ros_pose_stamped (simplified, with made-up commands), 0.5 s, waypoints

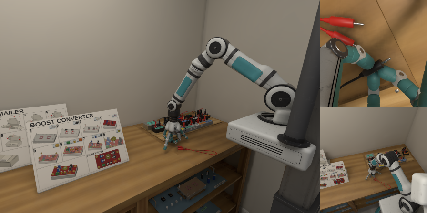R 558 157 27, -2 -1 -100, 99 11 -2, 12, tips 0 -13 133, 103 -33 138, 8 12 132, -9 12 133, -107 -35 134. Base. Camera -201 865 570, 76 -59 -28, -61 -79 4
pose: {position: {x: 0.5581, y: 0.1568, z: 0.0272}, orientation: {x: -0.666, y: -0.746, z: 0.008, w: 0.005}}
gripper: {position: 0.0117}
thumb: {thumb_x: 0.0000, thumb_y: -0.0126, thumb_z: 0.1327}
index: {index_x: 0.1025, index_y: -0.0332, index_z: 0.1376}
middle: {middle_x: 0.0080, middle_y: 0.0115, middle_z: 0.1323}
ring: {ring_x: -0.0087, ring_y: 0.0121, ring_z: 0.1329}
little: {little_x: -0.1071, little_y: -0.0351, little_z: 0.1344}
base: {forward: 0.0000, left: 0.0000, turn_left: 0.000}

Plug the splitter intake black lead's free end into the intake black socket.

pose: {position: {x: 0.5849, y: 0.1022, z: 0.1223}, orientation: {x: -0.388, y: -0.921, z: 0.019, w: -0.020}}
gripper: {position: 0.0000}
thumb: {thumb_x: 0.0000, thumb_y: -0.0111, thumb_z: 0.1320}
index: {index_x: 0.1015, index_y: -0.0325, index_z: 0.1383}
middle: {middle_x: 0.0078, middle_y: 0.0104, middle_z: 0.1321}
ring: {ring_x: -0.0083, ring_y: 0.0106, ring_z: 0.1322}
little: {little_x: -0.1068, little_y: -0.0351, little_z: 0.1347}
base: {forward: -0.0001, left: 0.0003, turn_left: 0.000}
